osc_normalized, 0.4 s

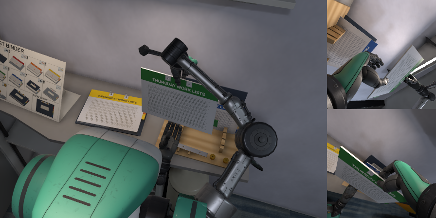R 494 -77 1298, -7 -10 -99, 99 -9 -6, 0, tips 16 39 124, 21 53 125, 5 52 125, -10 43 56, -22 42 51. L 456 -68 1062, 17 -13 98, -99 -5 16, 42, tips 15 -18 125, 21 -75 125, 4 -75 125, -13 -76 122, -27 -78 109. Base. Camera -248 -171 2050, 62 12 -77, 25 -97 5

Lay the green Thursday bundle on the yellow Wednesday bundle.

[-0.017, 0.012, 0.012, -0.002, 0.012, -0.009, 1.00, 0.000, 0.000, 0.000, 0.000, 0.000, 0.000, 0.000, 0.000, 0.000, 0.000, 0.000, 0.000, 0.000, 0.000, 0.000, 0.000, 0.000, 0.000, 0.000, 0.000, 0.000, 0.12, 0.000, 0.000, 0.000, 0.000, 0.000, 0.000, 0.000, 0.000, 0.000, 0.000, 0.000, 0.000, 0.000, 0.000, 0.000, 0.000, 0.000, 0.000]
